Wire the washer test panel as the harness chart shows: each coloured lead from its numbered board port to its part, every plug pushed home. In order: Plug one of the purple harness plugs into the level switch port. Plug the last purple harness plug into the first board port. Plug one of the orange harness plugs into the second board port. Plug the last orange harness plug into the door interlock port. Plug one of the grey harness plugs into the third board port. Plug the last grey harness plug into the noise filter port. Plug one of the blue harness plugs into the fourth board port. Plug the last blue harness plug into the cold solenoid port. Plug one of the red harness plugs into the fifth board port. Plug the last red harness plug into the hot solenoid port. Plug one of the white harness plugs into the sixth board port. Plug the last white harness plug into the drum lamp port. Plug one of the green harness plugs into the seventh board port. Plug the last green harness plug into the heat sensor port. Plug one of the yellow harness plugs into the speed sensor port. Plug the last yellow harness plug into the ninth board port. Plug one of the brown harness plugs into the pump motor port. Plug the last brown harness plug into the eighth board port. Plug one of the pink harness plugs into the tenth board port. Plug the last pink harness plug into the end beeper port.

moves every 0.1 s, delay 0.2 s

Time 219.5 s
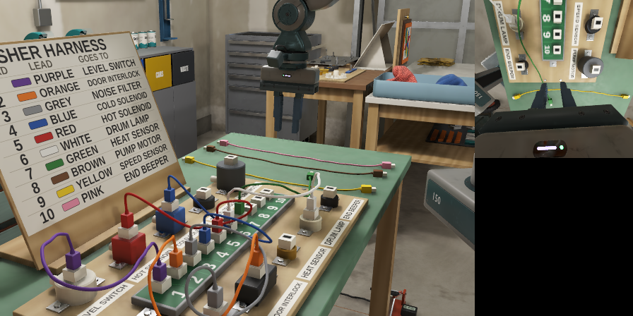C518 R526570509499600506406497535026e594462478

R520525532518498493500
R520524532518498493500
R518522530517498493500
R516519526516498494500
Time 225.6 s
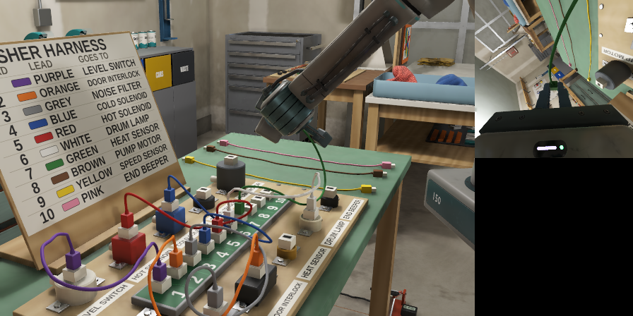C518 R516556505495522597456587478015e583485430

R486484485506488486500
R486485485506489485500
R487487484506489485500
R489489483506488486500
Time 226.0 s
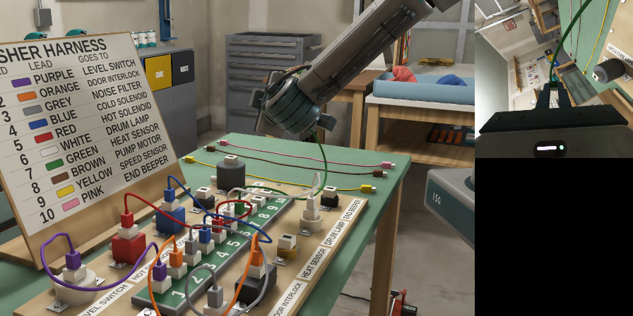C518 R510550499482516597479596480015e586482429

R492492483506488486500
R494496484506488486500
R496500483506488486500
R500504483506488486500
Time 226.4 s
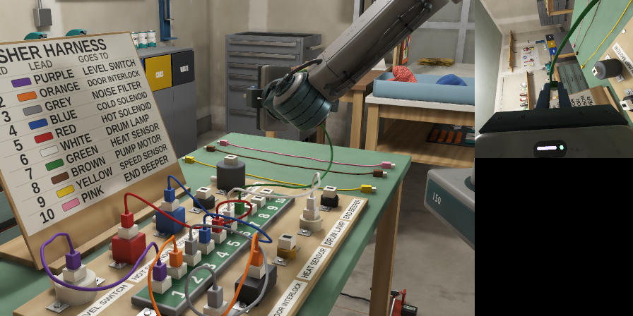C518 R506546491469513594503599488015e590480429

R502507482507488486500
R503508483507489486500
R503509482506489486500
R503509482506488486500
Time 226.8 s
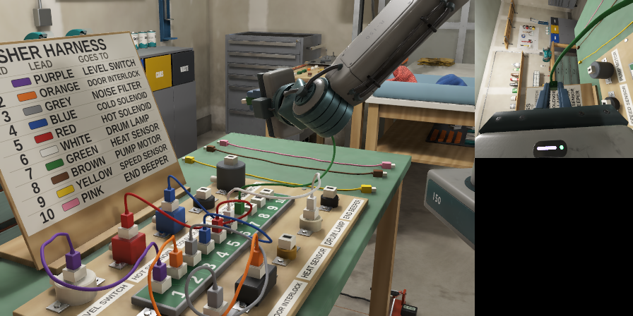C518 R506548484455511589525597500015e594478428

R503509482507488486500
R503509482507488486500
R503509482506488486500
R504510482506489486500
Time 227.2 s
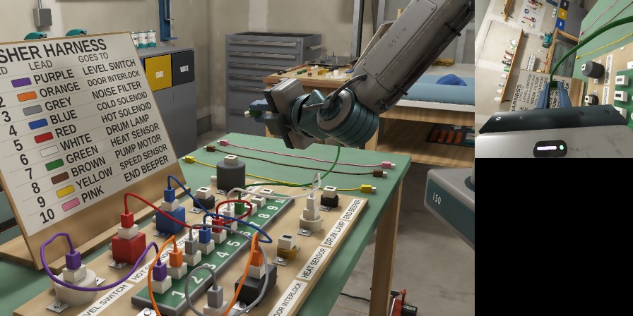C518 R507551476443513581543589515015e598477428

R504510482507489486500
R503510481507488486500
R504509482506488486500
R505510482506488486500
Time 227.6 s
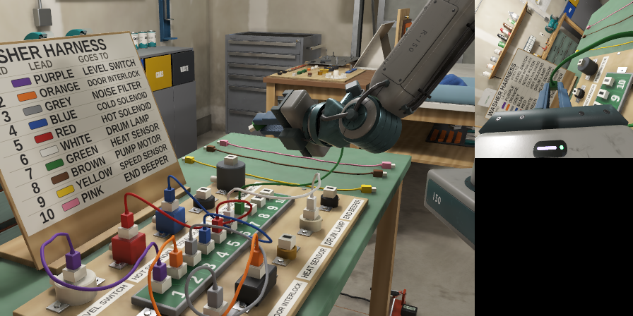C518 R509556468434518572556576532015e601475429

R504511481506488486500
R504510481507489486500
R504510482507489486500
R505510482506488486500
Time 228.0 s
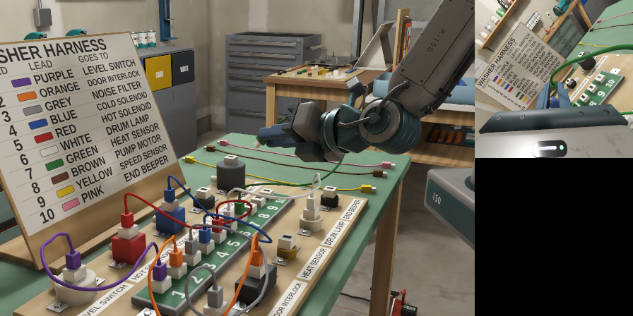C518 R510560460426526562563560549015e604472431

R505510482506488485500
R505511481506488485500
R505511481507488486500
R505510482507488486500
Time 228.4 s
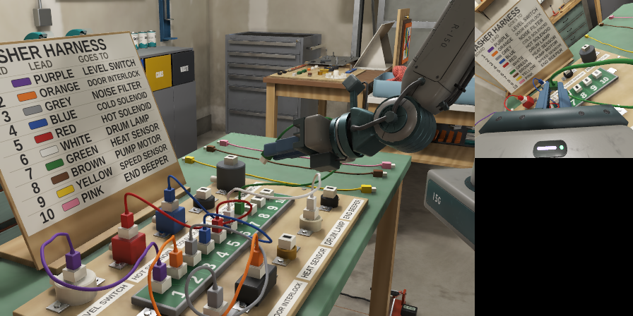C518 R513564452423537553564540565015e606470433

R505510482506488486500
R505511482506489486500
R506512482506489486500
R506513483506490488500
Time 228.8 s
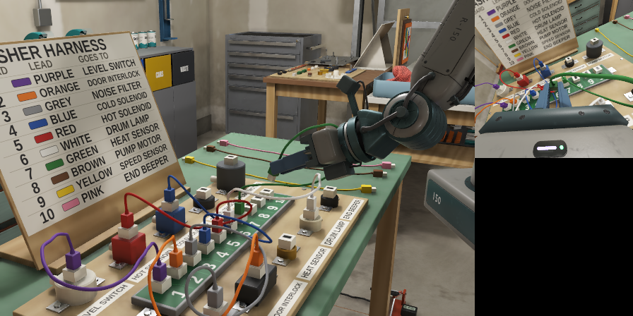C518 R515569445424547544558520579015e607469435

R505515486505491489500
R503517489503493491500
R502517492502495494500
R502516496502497496500
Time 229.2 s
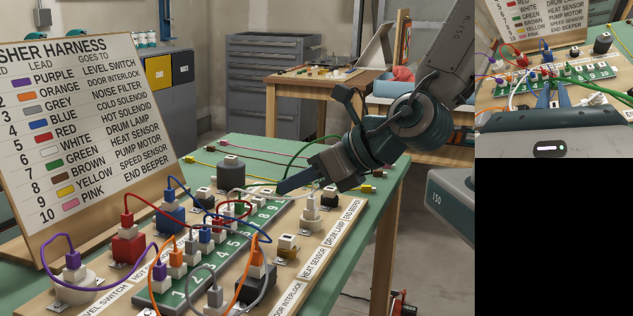C518 R517575438427557538548504588015e606470435

R502514498501498498500
R501511499500499499500
R500507500
hold
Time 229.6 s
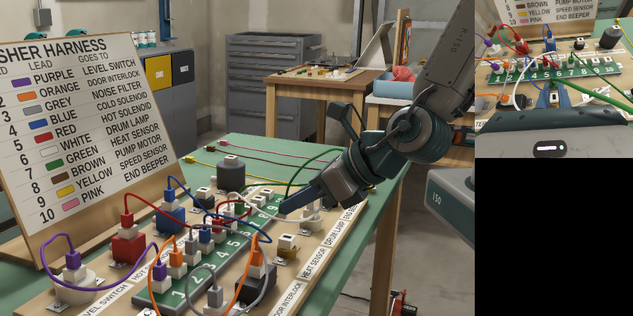C518 R518582436428560536545500590015e604472431

hold
hold
R502501498498500495500
R503502496495500490500
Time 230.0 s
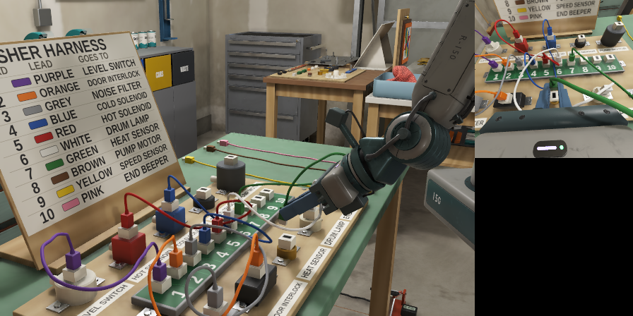C518 R518583436428560536545500590015e603473431

R502504497494500491500
R502507497496500494500
R501508498498500497500
R501508499
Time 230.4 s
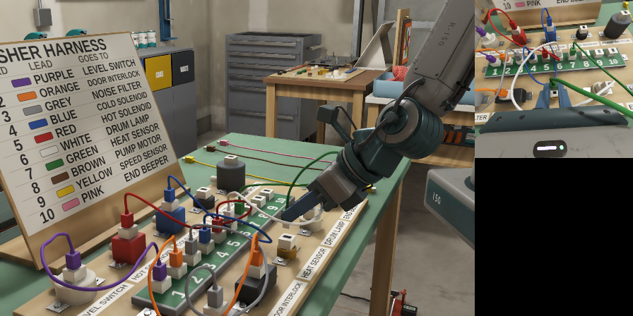C518 R519585435436570532545500589015e602471435

R500508501e499505492
R499508501e499506491
R499507500
R499506499500500499500
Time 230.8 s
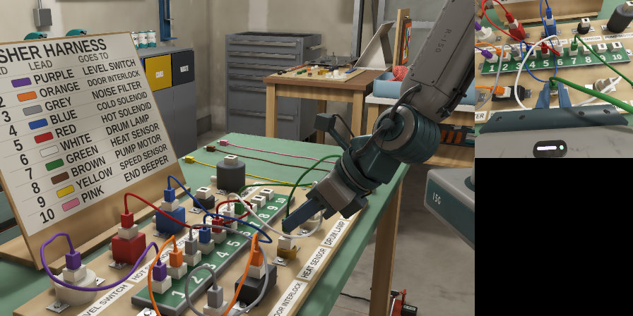C518 R519588435437571532545500589015e601473432

R499505499
hold
hold
R499507500
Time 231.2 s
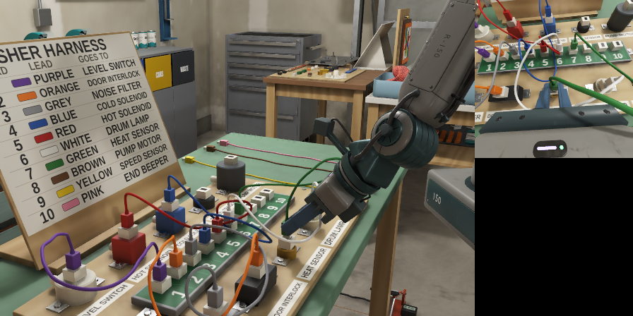C518 R519589435437571532545499589015e600473432

R498510501499500499500
R497512502
R497512502
hold
hold
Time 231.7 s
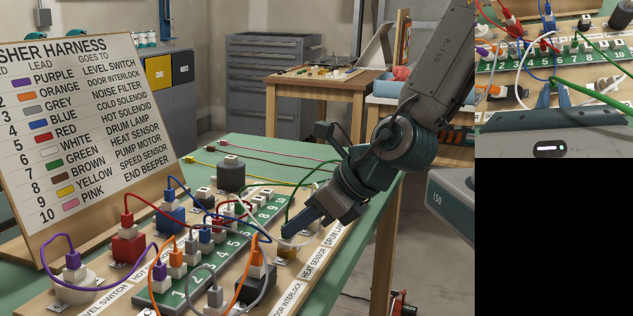C518 R519590435437570532545500589015e600475430

R499506501
R500501500499499498500
R501499500
R501498500500500499500
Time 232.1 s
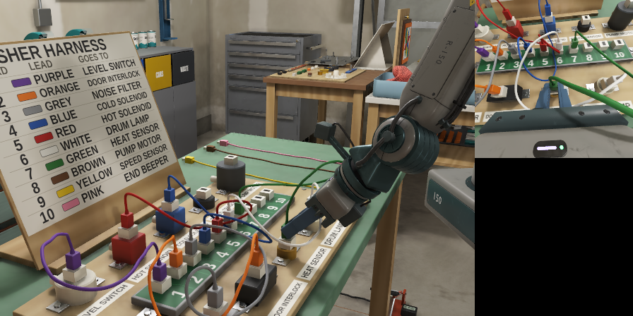C518 R519590435436570532545500589015e600474431

hold
hold
hold
R500503501
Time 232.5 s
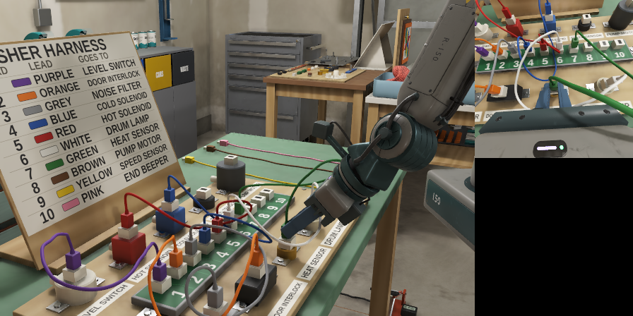C518 R519590435437571531545500589015e600474431

R499507502500500500500
hold
hold
R500505501
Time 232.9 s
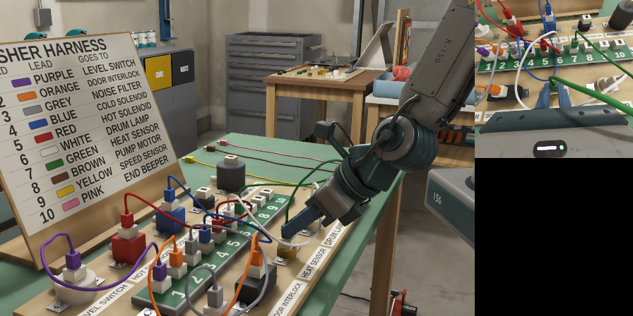C518 R519590435436570531544500590015e600474430

R500502500500500499500
hold
R500502501500500499512
hold
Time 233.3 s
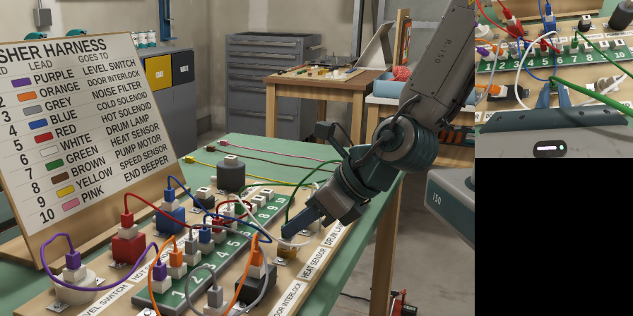C518 R519590435436570532545500590015e600474431

hold
hold
R501499499
R502497499
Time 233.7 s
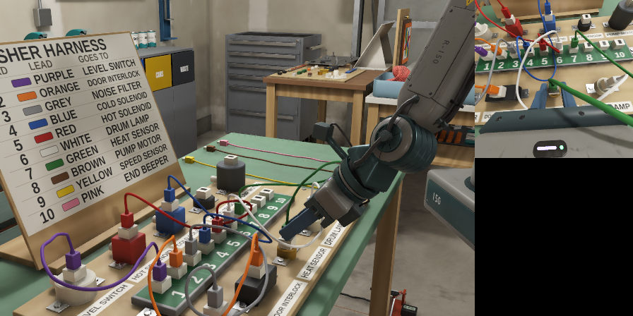C518 R519591435437571532545500589027e600474431

R503494498
R506489497
R509483496
R512477495
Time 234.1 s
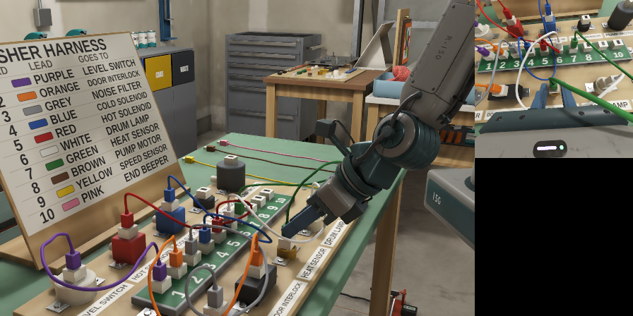C518 R520588434437571532545500590027e601472433

R513472495499502501500
R512469497497504501500
R510467501496505502497
R505468506494507503497
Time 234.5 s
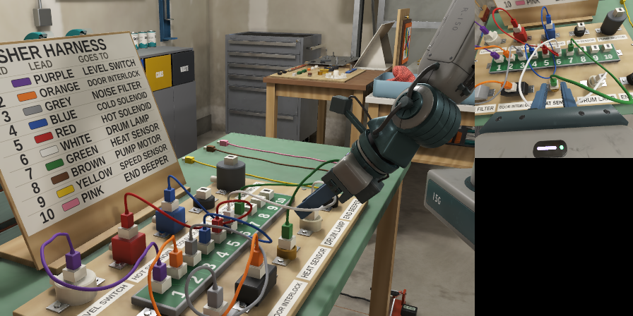C518 R525577432437571532547502588027e608465442

R501470510493510504500
R495471515491512504500
R492473520490514505500
R490478524489515506500
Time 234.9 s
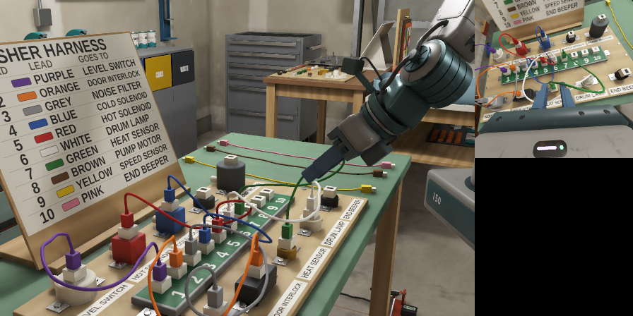C518 R526564436438571533558514580024e613460453

R489482525489515506500
R488487526489515505500
R487491529488515506500
R487496531488515506500
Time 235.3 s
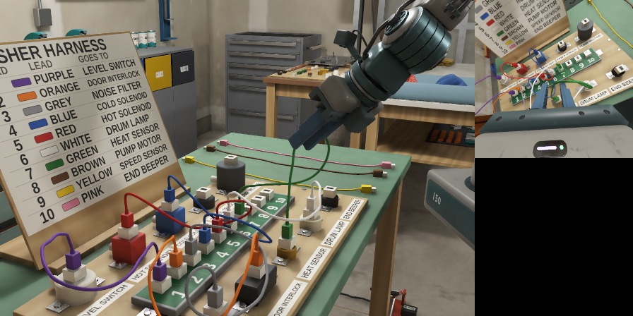C518 R521556447439572534572531562024e615457461

R487499533489515506500
R486501533489515505500
R485502533489515505500
R485502533489514506500
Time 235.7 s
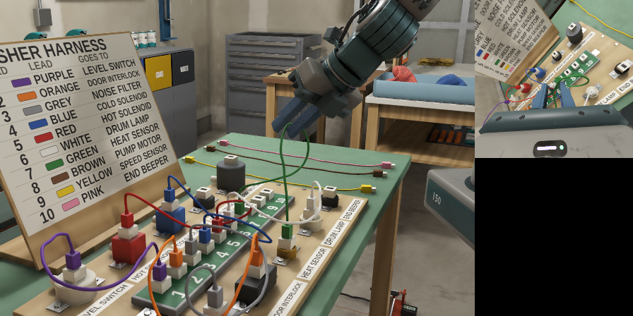C518 R516555459441573535579545542024e615457464

R486501533489514506500
R486501533489515506500
R486501533489515506500e491502497
R486502533489515506500
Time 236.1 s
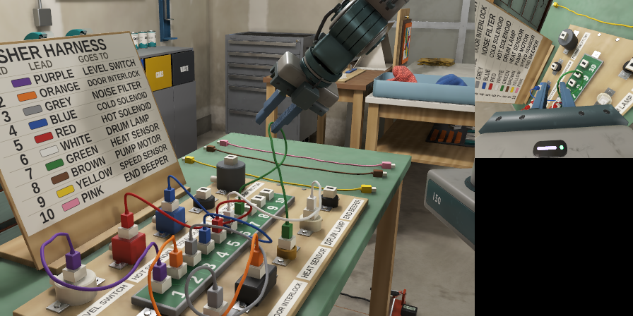C518 R509556474442574535581557513024e611457465

R486502532488515506500
R485502533488515506500
R485501533489514505500
R486501533489514505500
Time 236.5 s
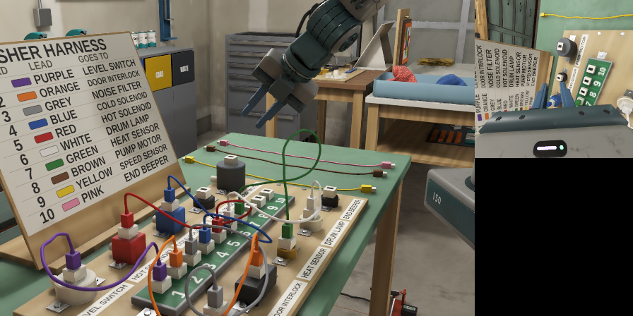C518 R503557488444575535576564485024e606459465

R486501533489515506500
R486502533489515506500
R486504532489515506500
R486506532488515506500
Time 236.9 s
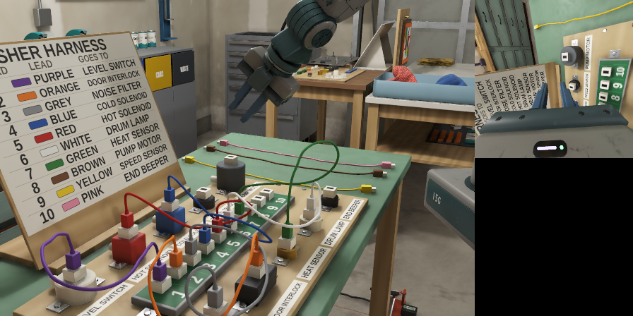C518 R497557502446577534565564459024e599461468

R486508531488514506500
R487510531489514506500
R487513530489515505500
R487515529489515505500
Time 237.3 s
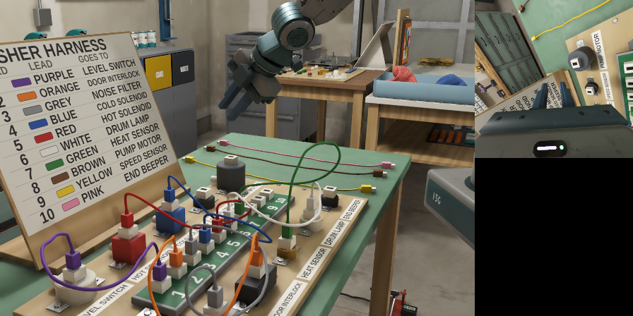C518 R491561516446578533548560436024e591463475

R487516529489514506500
R488517529489514506500
R488517529488515506500
R487517529488515506500
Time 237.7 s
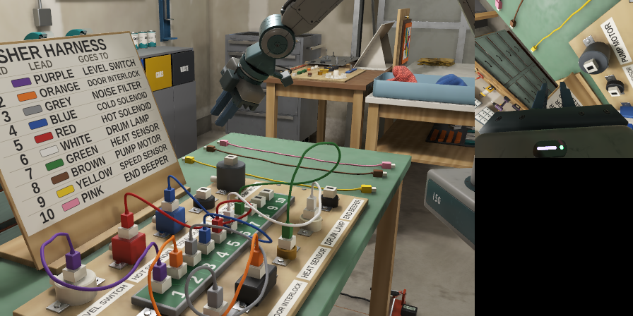C518 R486568528447579531527551418024e582468484

R487517529489515506500
R487517529489514506500
R487517528489514506500
R488517529488515506500
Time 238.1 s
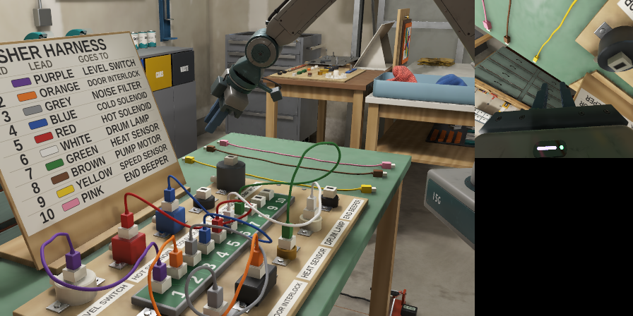C518 R480575540447580529504537407024e574474495

R488517528488515505500
R487517529489514505500
R487517529489514506500
R488516527490513506500
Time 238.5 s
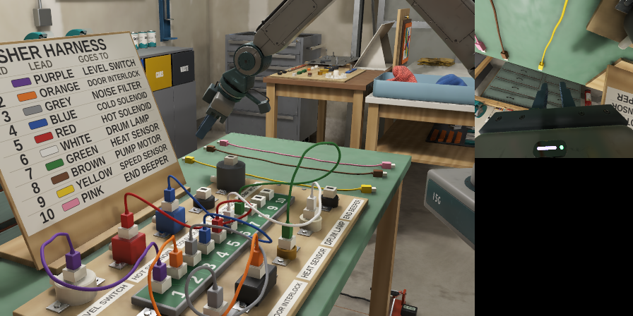C518 R474582553447580527481520404024e569482506

R490513524491512505500
R491511519492510504500
R493509515494508503500
R496506510496505502500
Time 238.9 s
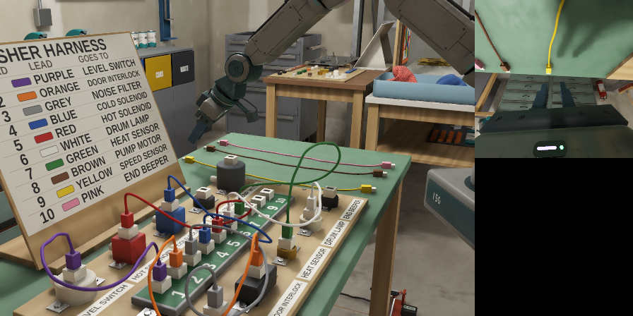C518 R470588563446580526463505407024e565490515

R498503506497503502500
R499501503
hold
hold
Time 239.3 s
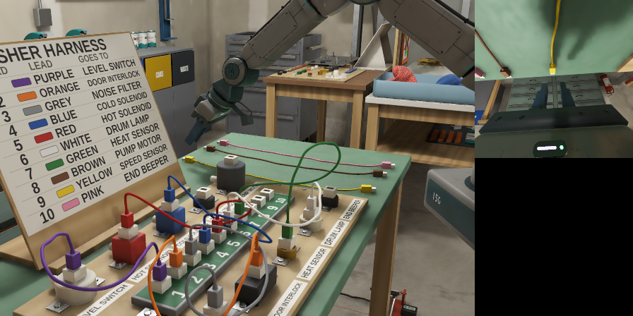C518 R468590566445580525458500409024e565493518

hold
hold
R500502500501501501500
R500504500502503503500
R499508500504505507500
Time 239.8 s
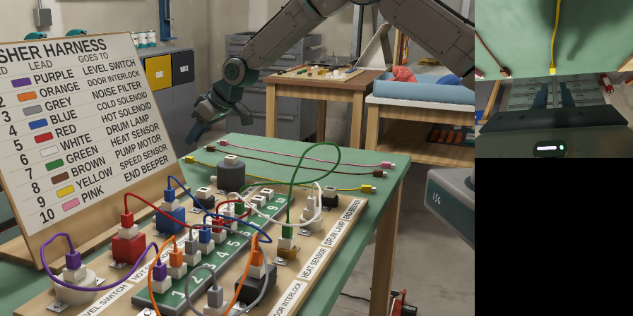C518 R468590566445580525458500409024e564493518

R498511500506506510500
R499514501506506509500
R499515501504505507500
R500516501503503505500
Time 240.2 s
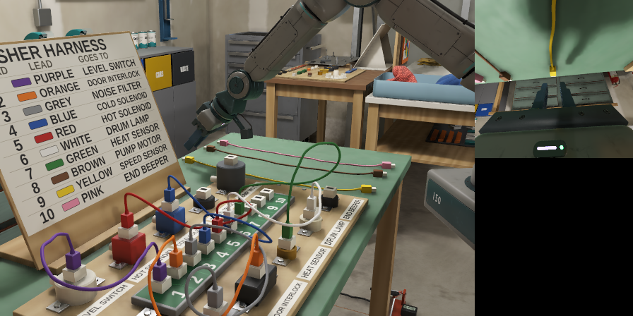C518 R468595566438571535451501413024e562495515

R500516500
R500513500
R500509500
R500505500
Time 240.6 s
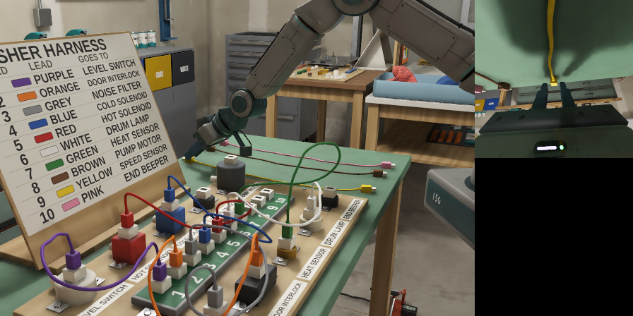C518 R468601566436567538449500414024e559499515

hold
hold
R500500500500500500476
hold
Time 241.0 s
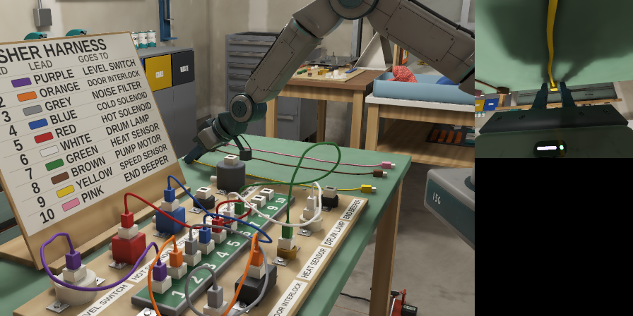C518 R467603566436567538449500414024e558499515

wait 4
R500498500
R500495500
R500490500
R500486500499501500500
